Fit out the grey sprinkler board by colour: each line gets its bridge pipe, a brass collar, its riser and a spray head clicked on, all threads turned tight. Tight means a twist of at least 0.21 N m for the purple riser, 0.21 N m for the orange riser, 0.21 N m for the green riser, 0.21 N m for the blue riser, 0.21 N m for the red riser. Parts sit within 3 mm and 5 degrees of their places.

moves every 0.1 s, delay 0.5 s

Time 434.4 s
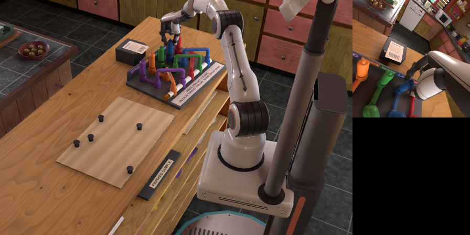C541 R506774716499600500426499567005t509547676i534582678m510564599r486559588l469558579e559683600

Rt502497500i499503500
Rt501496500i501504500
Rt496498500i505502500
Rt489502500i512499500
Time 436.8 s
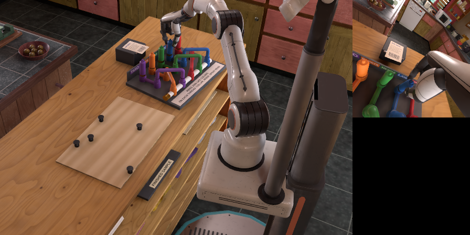C541 R506774716499600501426499567012t519542677i523586679m510564599r486559588l469558579e559683600

Rt484509500i515492500
Rt490509500i509491500
Rt499509500i501491499
Rt506509499i496491498
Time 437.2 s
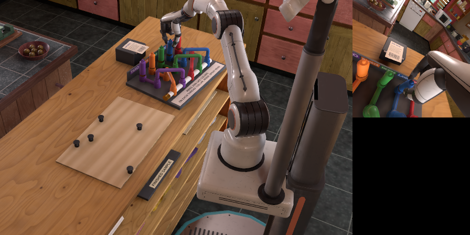C541 R506774716499600500426499567017t520538676i524589678m510564599r486559588l469558579e559683600

Rt508509499i495491498
Rt508506500i495494499
R500499499t508505499i495495498
Rt510504499i495496497
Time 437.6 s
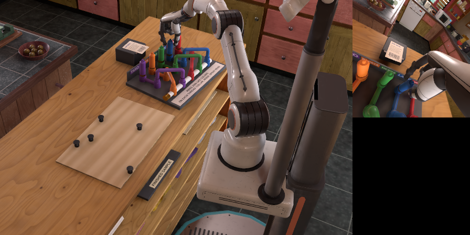C541 R506774716499600500426499567004t503547676i541581678m510564599r486559588l469558579e559683600

Rt511504498i494496497
Rt512505498i493496497
Rt512506498i492495497
Rt512507498i493494497
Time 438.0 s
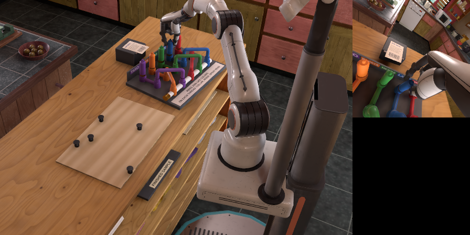C541 R506773716498600501426499568001t505549677i538578679m510564599r486559588l469558579e559683600

Rt511508498i494493498
Rt510509498
Rt505499500i498501500
Rt502497500i499504500
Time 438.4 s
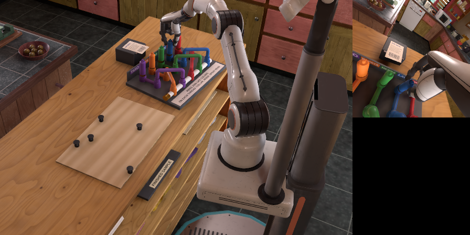C541 R506774716498600500426499567008t511544676i531583678m510564599r486559588l469558579e559683600

Rt500497500i501504500
Rt494499500i506502500
Rt487503500i513498500
Rt483507500i516493500
